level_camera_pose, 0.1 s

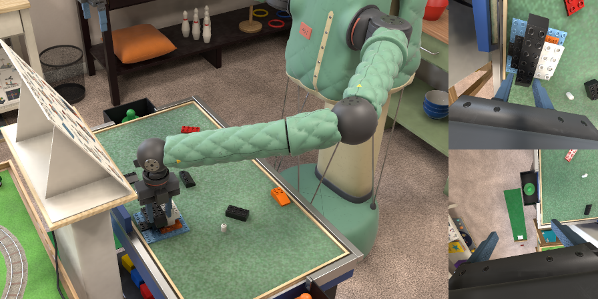R -422 828 1763, 0 100 0, 60 0 -80, 110. L -170 1104 1135, 0 100 0, 91 0 42, 40. Base. Camera 1198, 0 61 79, 100 -1 0
R395707691500600500560500420110 L457776534500600500591500542040 B500500500

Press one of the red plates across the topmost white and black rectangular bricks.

L457772534
